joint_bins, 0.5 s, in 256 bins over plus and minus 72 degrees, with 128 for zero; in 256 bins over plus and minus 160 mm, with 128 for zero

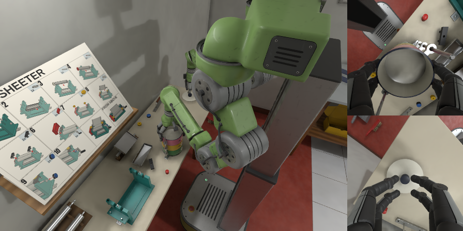R joints 27 -17 66 42 144 111 -17, 444 -380 866, 0 0 -100, -70 71 0, 24, tips 19 -20 147, 18 20 146, -18 20 146, -18 -20 146. L joints -27 -41 55 96 125 141 18, 317 75 929, 0 0 -100, 70 72 0, 101, tips 19 59 148, 18 -58 147, -18 -58 147, -18 59 147. Torso joints 806. Base. Camera -28 598 1679, 38 -60 -70, -86 -52 -2

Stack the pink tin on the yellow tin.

128 128 128 128 128 128 128 49 128 128 128 128 128 128 128 128 128 128 128 128 128 128 128 128 128 128 128 234 128 135 127 128 119 127 128 119 127 128 137 127 128 128 128 128
